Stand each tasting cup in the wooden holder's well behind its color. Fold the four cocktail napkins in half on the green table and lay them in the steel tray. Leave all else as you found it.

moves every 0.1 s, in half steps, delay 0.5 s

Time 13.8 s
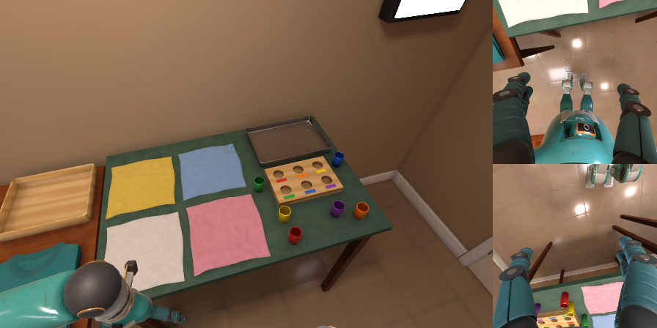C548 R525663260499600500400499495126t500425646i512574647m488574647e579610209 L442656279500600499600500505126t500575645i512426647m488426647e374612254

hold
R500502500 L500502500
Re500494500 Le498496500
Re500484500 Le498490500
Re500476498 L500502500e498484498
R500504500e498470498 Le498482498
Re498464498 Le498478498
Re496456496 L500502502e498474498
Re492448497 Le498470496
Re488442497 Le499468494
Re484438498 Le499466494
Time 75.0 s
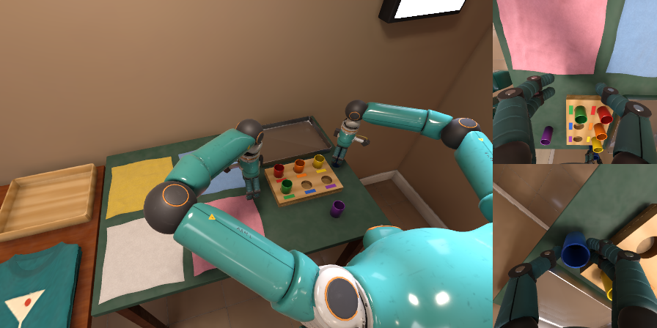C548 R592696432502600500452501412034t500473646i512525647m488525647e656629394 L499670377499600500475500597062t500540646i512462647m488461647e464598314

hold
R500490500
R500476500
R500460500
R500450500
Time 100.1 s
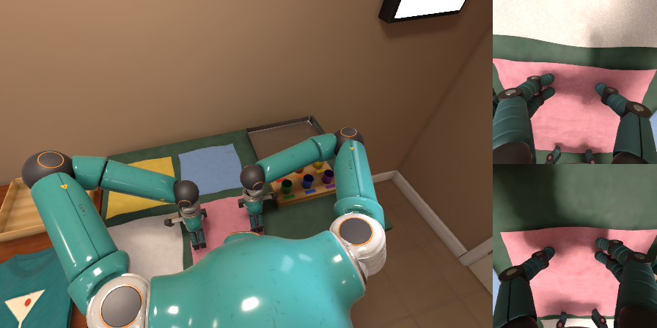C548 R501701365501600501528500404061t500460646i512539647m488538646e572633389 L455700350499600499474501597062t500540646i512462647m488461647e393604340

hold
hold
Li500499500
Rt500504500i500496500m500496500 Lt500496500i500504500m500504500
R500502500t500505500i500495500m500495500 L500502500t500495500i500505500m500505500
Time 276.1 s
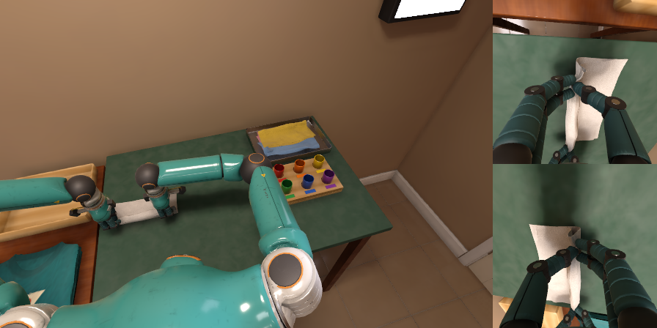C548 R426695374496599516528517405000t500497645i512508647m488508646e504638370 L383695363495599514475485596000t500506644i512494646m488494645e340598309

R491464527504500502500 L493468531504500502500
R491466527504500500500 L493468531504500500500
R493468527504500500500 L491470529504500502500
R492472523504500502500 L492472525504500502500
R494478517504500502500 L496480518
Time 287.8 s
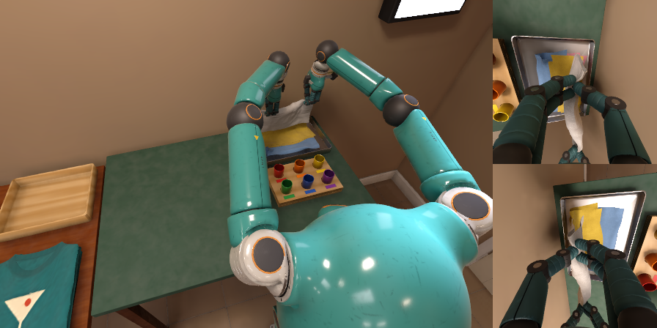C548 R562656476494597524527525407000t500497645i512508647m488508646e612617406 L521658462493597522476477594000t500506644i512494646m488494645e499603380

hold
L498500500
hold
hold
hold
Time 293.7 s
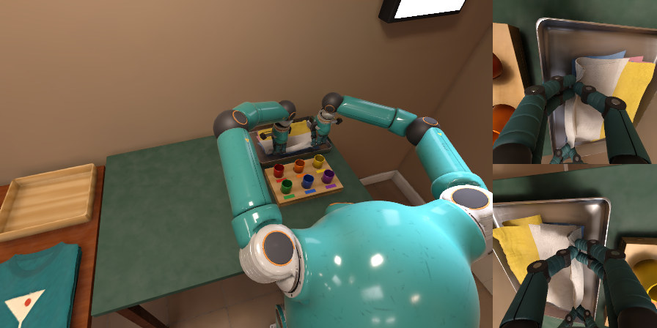C548 R571695455496598518528518406000t500497645i512508647m488508646e639639407 L528695443495599516474484595000t500506644i512494646m488494645e488609380

R503494488496500498500 L501500494
R505496487496500498500 L501500494
hold
R502498498498500500500
R500500500
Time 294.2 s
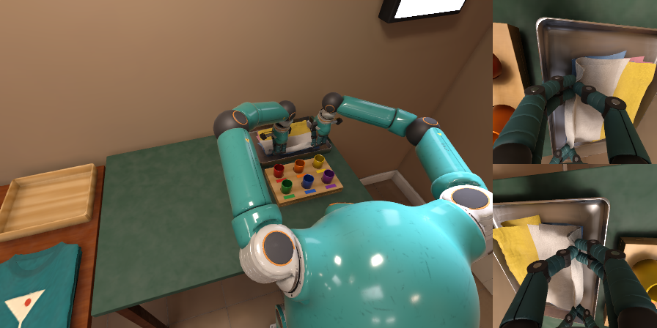C548 R571695455496599517528517406000t500497645i512508647m488508646e639639407 L528695443495599516474484595000t500506644i512494646m488494645e488609380

hold
Rt500508496
Rt500499498i500499498m500500499 Lt500502500i500498499m500498500
R500498500t500484501i500512500m500512501 Lt500517502i500484501m500484502
R500498500498500498500t500476501i500521500m500521501 L500498498498500500500t500527502i500477501m500476501
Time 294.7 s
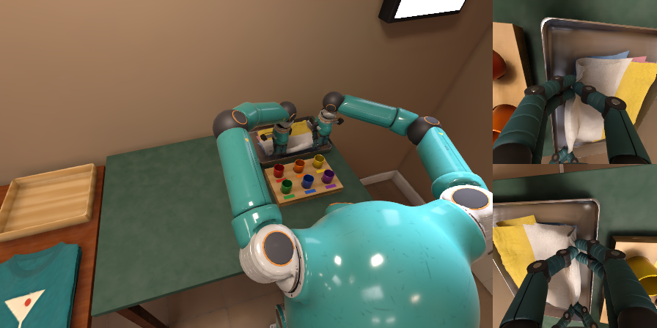C548 R572694452497599514529515405000t500497645i512508647m488508646e639638407 L528695442495599516474484595000t500506644i512494646m488494645e488609380

R500498500t500476501i500520501m500520501 Lt500524501i500477501m500477501
R500498500498500500500i500513500m500512500 L502498498
R500496500498500500500 L502498498498500498500
hold
R498498500498500500500 Li500497500m500496500
R500498500498500498500 L500500498i500496500
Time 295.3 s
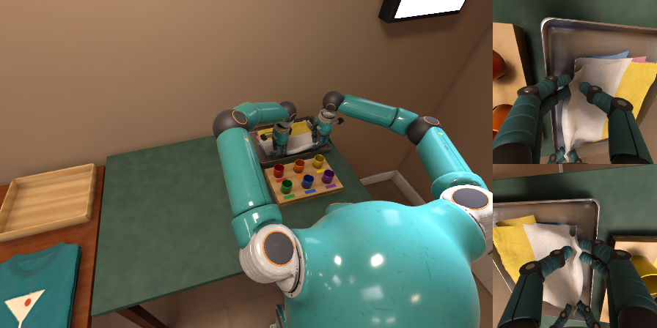C548 R572694452497599513529514405017t500483645i512517647m488518647e639638407 L528695442495599515474484595022t500520646i512481647m488481647e488609380

R500496500 L502500498498500500500m500496500
R500496500498500500500 L502498498i500496500m500495500
R500498500498500500500 Li500496500
R500498500
R500496498498500498500 L500498496498500500500i500496500m500495500
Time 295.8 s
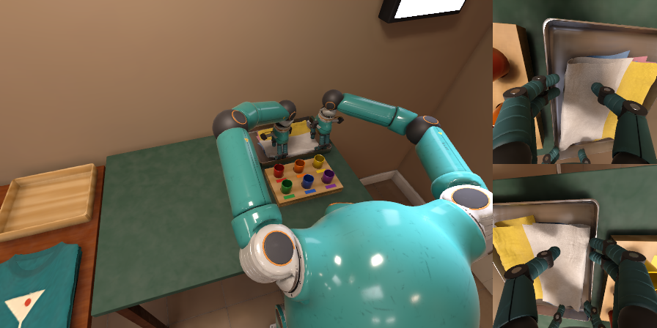C548 R572693452497599511529512405043t500469645i512530647m488530647e638638407 L528695442496599514474485595048t500534645i512469646m488469647e487609380

R500490498 L500492496i500496501m500495501
R500486498 L500486496
R500482498 L502482498i500500501
R502482498 L502480500i500502500m500502500e501482494
R502482498 L500482500m500503500
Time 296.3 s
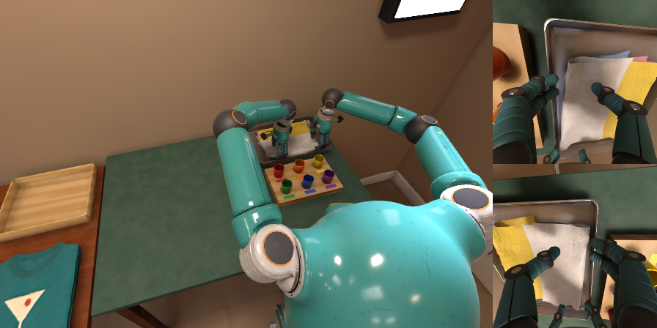C548 R572693452498599510529510405044t500469645i512530647m488530647e637638407 L529694442495599513474486596049t500534645i512468646m488468646e488609380

R500482500 L500482498
R500476502504500502500 L500476498502500500500i500501500
R500468504506500503500 L498468500504500500500
R502466504508500503500 L498464500504500502500
R502468504508500501500 L498466498504500502500
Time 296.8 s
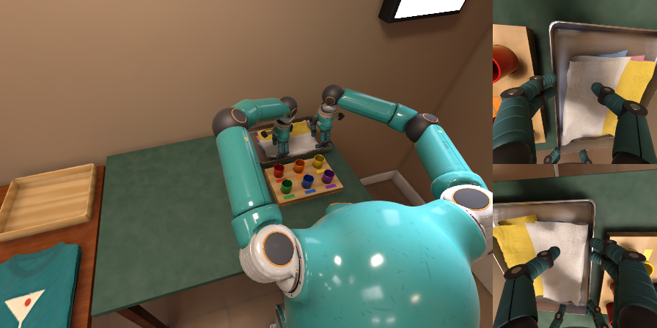C548 R572689452499600509529509405044t500469645i512530647m488530647e637636407 L529691441495599512474487596053t500534645i512465647m488464647e488606379

R500468504508500501500 L496466498504500502500
R500466504506500503500 L496466500504500502500
R502466504506500503500 L498464500504500502500
R502470504506500501500 L498468500504500502500
R500482502504500502500 L498480500
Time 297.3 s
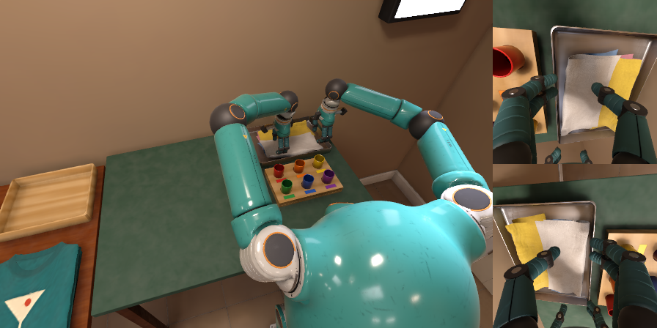C548 R572682452497599513529513405044t500469645i512530647m488530647e639632407 L529683441495599514474485595051t500534645i512466647m488466647e487602378

hold
hold
hold
R504490498t500496500i500504500m500504500 L499492494t500504500i500496500m500497500
R507480493t500487500i500513500m500513500 L499480488t500513500i500488500m500488500
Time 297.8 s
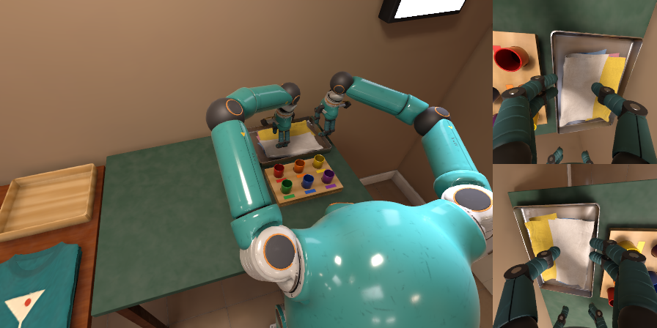C548 R573673454495598520528520406044t500469645i512530647m488530647e641629407 L528674440494598518474481595051t500534645i512467647m488466647e485596375

R509468487t500480500i500520500m500521500 L496466482t500520500i500480500m500480500
R512462483t500476500i500525500m500525500 L496458476t500523500i500475500m500475500
R518452478t500479500i500522500m500522500 L493450469m500481499
R521448472500500498500e523468492 L492448461t500511500
R525450463m500506499 L493450452i500496499m500496499
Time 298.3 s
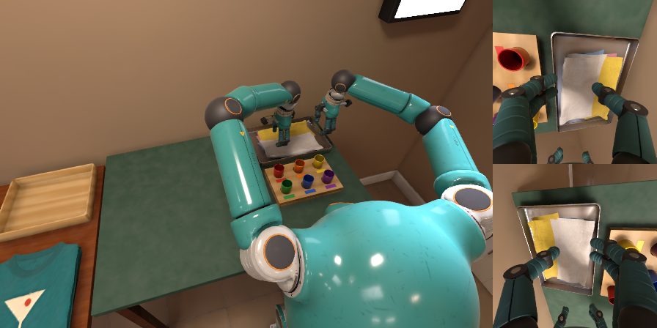C548 R573670453494598520528521406053t500464645i512534647m488534647e642627407 L527671439494598519474480595059t500539646i512462647m488463647e484594374

R528456457e518486494 L493454446e476462462
R530462453498500500500t500499500e533482487 L492462442498500498500e474464460
R531470449 L492468438
R531474447496500498500e538474482 L492474436
R531476445e538466478 L494474434496500500500
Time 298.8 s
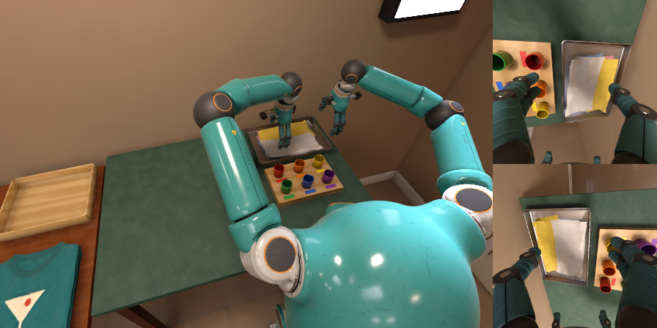C548 R577659448495598521528521406107t500437646i512562647m488562647e646622405 L526660432494598519474480595108t500563646i512438647m488438647e480588369

R531476445e538466476 L494474434
R529476447498500498500 L494472438
R524482455496500498500 L493480446496500498500
R521482464 L494482456
R514488475 L495488468
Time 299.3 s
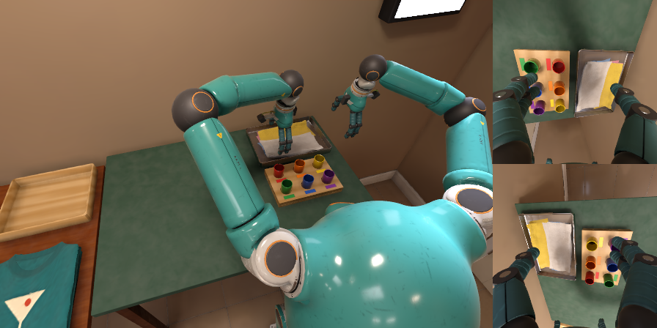C548 R585650434495598519528520406109t500436646i512563647m488563646e655617401 L524651415495598518474481595110t500564646i512437647m488437647e472579358

R509494485498500500500 L498492480
R505498493 L499496492
L500500498
hold
hold
